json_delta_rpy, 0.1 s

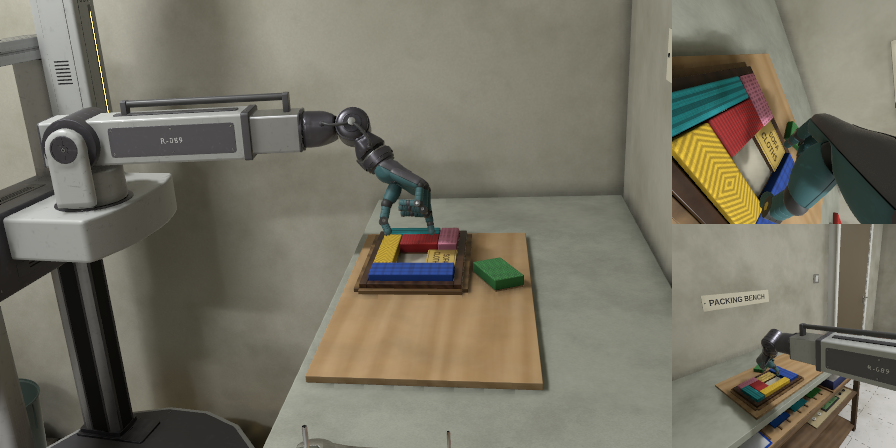R 710 68 87, 6 -46 -89, 97 22 -5, 43, tips 15 5 122, 15 90 122, 6 36 87, -9 32 78, -18 32 70. Base. Camera 1023 -1272 575, -31 89 -32, 95 30 -8

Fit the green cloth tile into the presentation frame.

{"arm": {"position": {"x": 20.7, "y": -6.4, "z": -0.4}, "rotation": {"roll": -0.3, "pitch": -0.1, "yaw": 2.1}, "grip": 0.47}}
